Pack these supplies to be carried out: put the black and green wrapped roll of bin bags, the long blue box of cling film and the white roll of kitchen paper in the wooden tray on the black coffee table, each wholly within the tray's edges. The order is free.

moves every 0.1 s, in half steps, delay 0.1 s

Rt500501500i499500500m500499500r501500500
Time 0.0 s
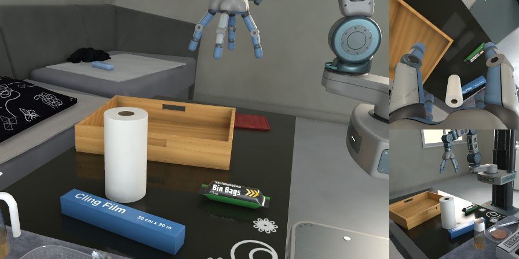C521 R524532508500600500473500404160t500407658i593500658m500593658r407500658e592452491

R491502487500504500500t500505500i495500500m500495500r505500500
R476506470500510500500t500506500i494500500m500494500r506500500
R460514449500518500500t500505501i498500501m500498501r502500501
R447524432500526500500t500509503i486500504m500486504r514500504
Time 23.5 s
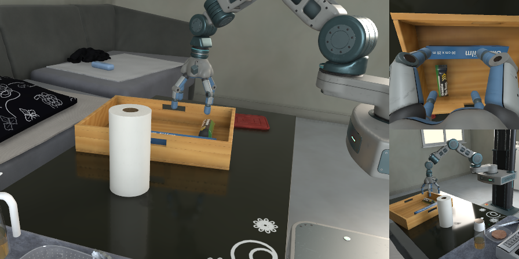C521 R503585554494600501439495579139t500421657i578500658m500578658r422500658e554480518

R454452414500500504500
R454454416500500504500
R454454416500500504500
R452454414500498504500
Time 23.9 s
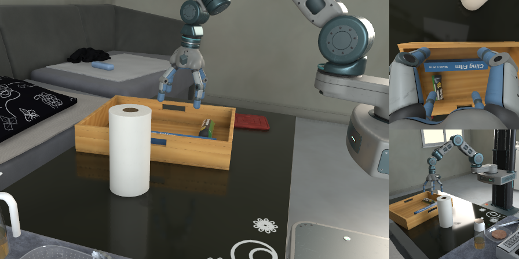C521 R494575536490600502439493579141t500420657i580500658m500580658r420500658e553472505

R454456414500498504500
R454456414500500506500
R452458412500500506500
R452460412500500504500
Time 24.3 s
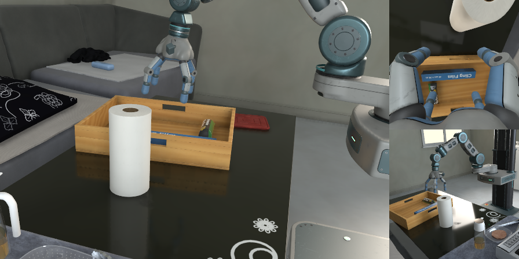C521 R484565518486599502439490579141t500420657i580500658m500580658r420500658e552467493

R452462412500500504500
R452464412502500506500
R452468410502500506500
R450476410
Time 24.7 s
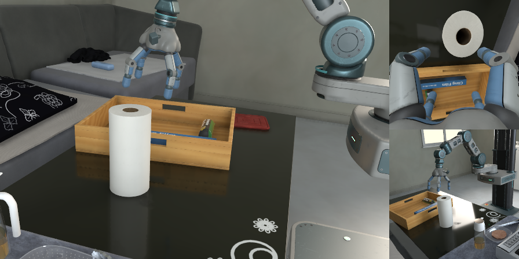C521 R475558501483599502440488579141t500420657i580500658m500580658r420500658e550466482

R454492416500498504500
R461510427500498504500
R475522454500500504500
R487526479
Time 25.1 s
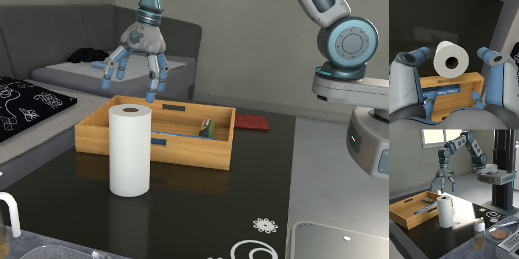C521 R465556482480598503440486579141t500420657i580500658m500580658r420500658e545467473

R496518496500500502500
hold
hold
hold
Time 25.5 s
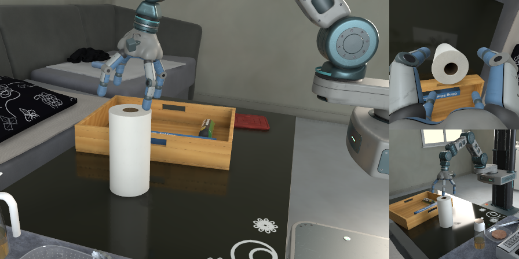C521 R464560480480598503440485579141t500420657i580500658m500580658r420500658e544469471

R500522500t500501500
R498544500t500504501i495500501m500494501r505500501
R498562500t500505500i496500500m500496500r504500500
R500566500t500505500m500496500
R502556500t500504499i497500499m500497499r503500499
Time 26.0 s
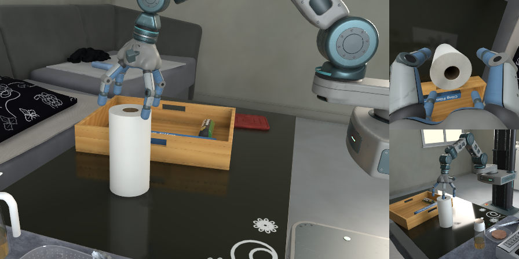C521 R463566480480598503440485579137t500422658i578500658m500578658r422500658e541471472

R500538500t500503500i497500500m500496500r503500500
R500518500i499500500m500499500r501500500
Rt500506501i493500501m500493501r507500501
Rt500502500i498500500m500498500r502500500
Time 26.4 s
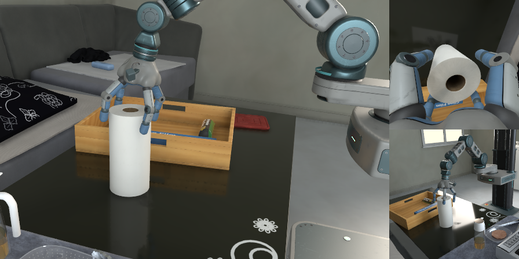C521 R463576480480598503440485579127t500427657i574500658m500573658r426500658e538475472

Rt500505500i493500500m500493500r507500500
Ri498500499m500497499r503500499
Rt500504500i497500500m500497500r503500500
Rt500504500i496500500m500496500r504500500
Rt500504500i496500500m500495500r505500500
Rt500504500i496500500
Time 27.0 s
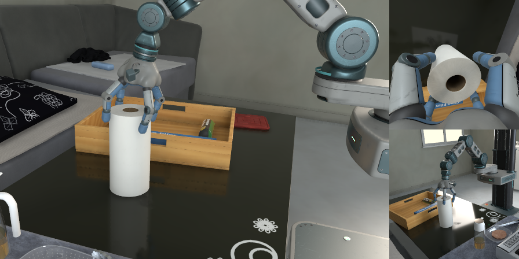C521 R464576480479598503440485579113t500435658i567500658m500566658r433500658e538475472

Rt500499500i496500500m500501500r499500500
Rt500499500i496500500
Rt500501500i499500500m500498500r502500500
Rt500505500i494500500m500492500r508500500
Rt500509500i489500500m500487500r514500500
Ri488500499m500486499
hold
Ri489500499r512500499
Rt500507499
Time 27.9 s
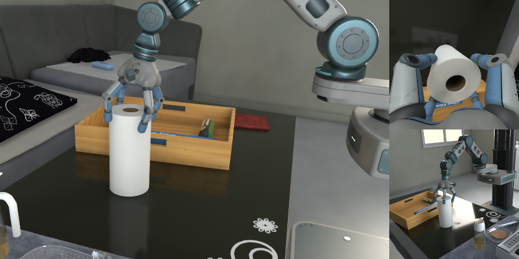C521 R464576480480598503440485579106t500438658i562500658m500563657r436500658e538475472

Rm500489500
hold
R500494502
R500474502
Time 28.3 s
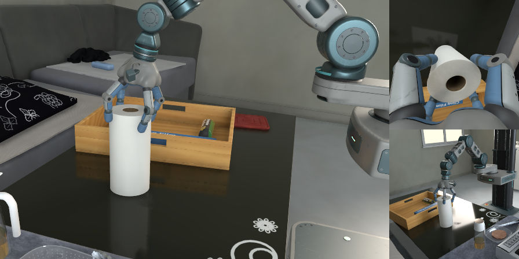C521 R464576480480598503440485579104t500439657i561500657m500562657r437500657e538475472

R502450506
R505424518500502500500
R510410533500504500500
R516410553500506500500
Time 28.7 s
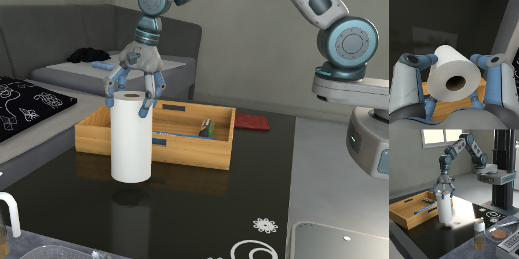C521 R464564483479598503441485579102t500439657i560500657m500561658r438500657e542471472

R521422568500508500500
R524440582500512500500
R526454590500512500500
R527466596500512498500
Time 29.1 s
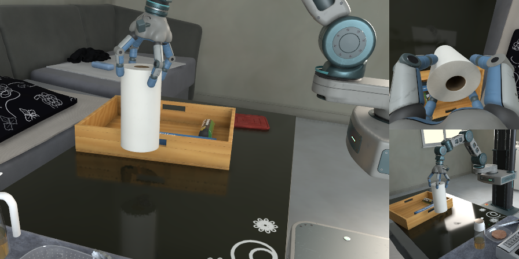C521 R469549498479598504446485583102t500440657i560500657m500560658r438500657e549465478

R529476598500512498500
R531486602500514500500
R531492602500514500500
R531496602500512500500
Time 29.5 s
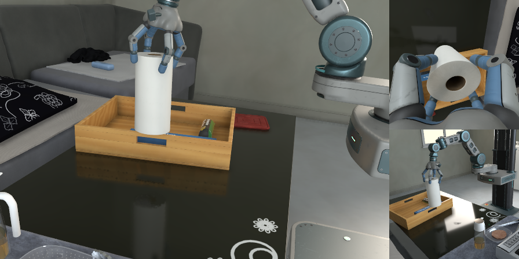C521 R475545520480598506454485588102t500440657i559500657m500560658r439500657e553465488

R529500600502512500500
R531504602502514500500
R531504602500514500500
R531504602500512500500
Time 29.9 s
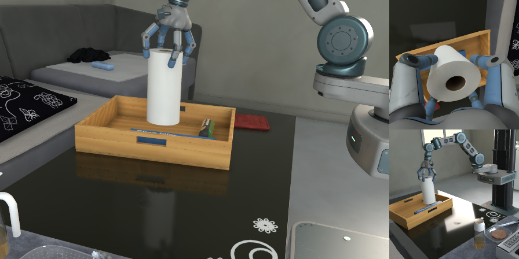C521 R480545539481598508462485591101t500440657i559500657m500560658r439500657e554468498

R531504602500512500500t500505500i492499500m501492499r509499500
R529506600502514500500i492499500m501492499r509499500
R531508600502514500500i492499499m501492499r508499500
R527508592500512502500i492499499m501492499r508499500
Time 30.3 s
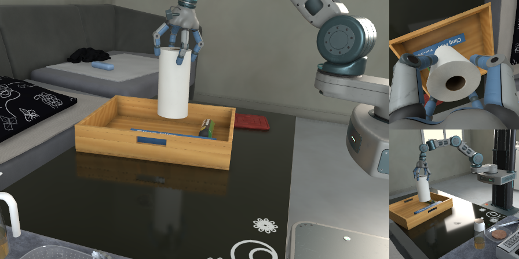C521 R487547563482598510472485595101t500440657i559500658m500560658r439500657e555474511

R524508582500510502500i492499500m501492500r508499500
R518512559500508500500i492499500m502492500r509499500
R509512537i492499500m502492500r509499500
R505506518i492498500m502492500r509498500
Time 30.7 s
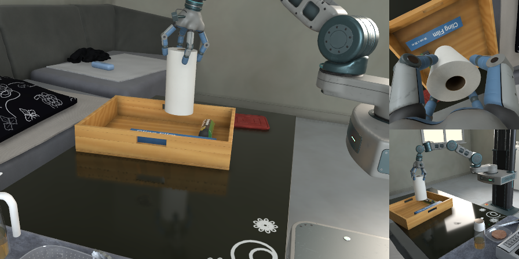C521 R492549579483598511478486597101t500440657i559500658m500560658r439500657e556483522

Ri492498500m502492500r508498500
Ri492498500m502492500r508498500
Ri492498499m502492499r508498500
R500504500i492498499m502492499r508498500
R500524500i492498499m502492499r508498499
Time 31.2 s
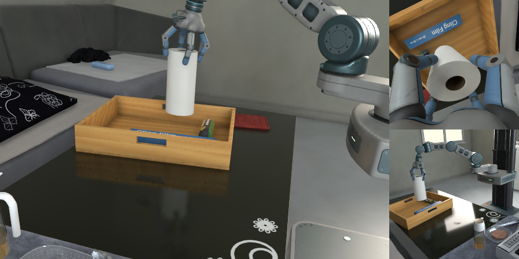C521 R492550580483598511478485597101t500440657i559500658m500560658r439500658e556484524

R500550500500502500500i492498499m502492499r509498499
R500574500t500505500i492498500m502493500r508498500
R502588500i492498500m502493500r508498500
R502578500i492498500m502493500r508498500
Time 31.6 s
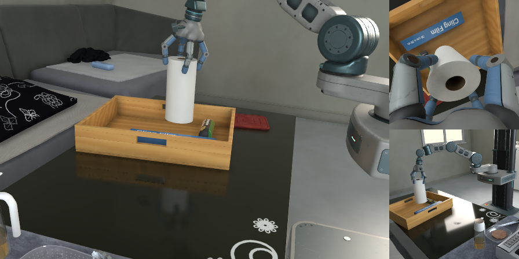C521 R492560581483598511479486597101t500440657i559500657m500560657r439500657e555486524

R502556500i492498500m502492500r508498500
R500532500i492498499m502492499r508498500
R500520498i492498499m502492499r508498500
Ri492498499m502492499r508498499
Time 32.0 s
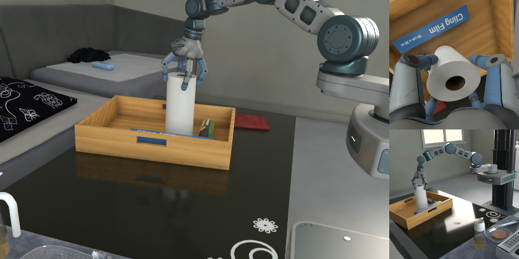C521 R493572581483598511479486597101t500440657i559500658m500560658r439500658e554490525

R500500500i492498500m502493500r508498500
Ri492498500m502493500r508498500
Ri492498500m502493500r508498500
R500500500t500504500i494498500m501494500r506498500
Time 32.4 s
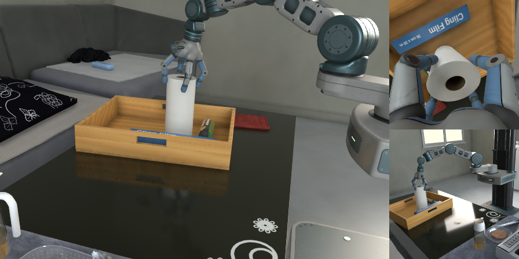C521 R493574581483598511479485597101t500440657i559500658m500560658r439500658e554490525

Rt500501500i498499500m500498500r502499500
R500500500t500499500i501500500m500501500r499500500
Rt500497500i503500500m500503500r497500500
Rt500495500i505500500m500505500r495500500
R500496500t500483500i518500500m500517500r483500500
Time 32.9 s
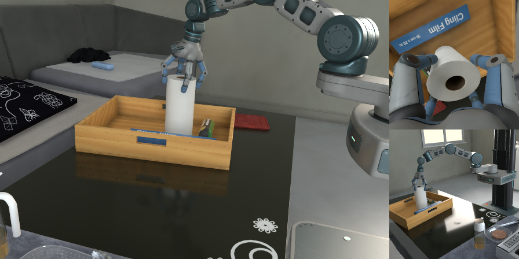C521 R493574581483598511479485597105t500438657i560500658m500562658r437500658e554490525

R500492498t500483500i518500500m500518500r483500500
R502472496t500488500m500512500r489500500
R507448492m500505499r496500499
R519422483t500498500i503500499m500502499r498500499
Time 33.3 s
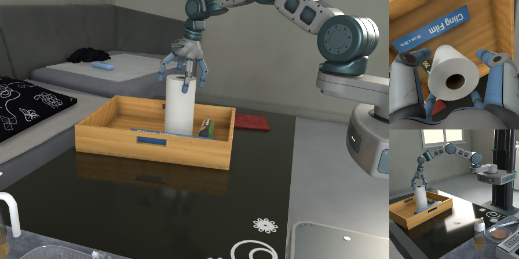C521 R493573580483598511479485597136t500422658i576500658m500577658r422500658e554489525

R532408472t500497500i504500500m500503500r497500500
R539408465i503500500m500503500r497500500
R541420463t500497500i504500500m500504500r497500500
R534442470r498500500
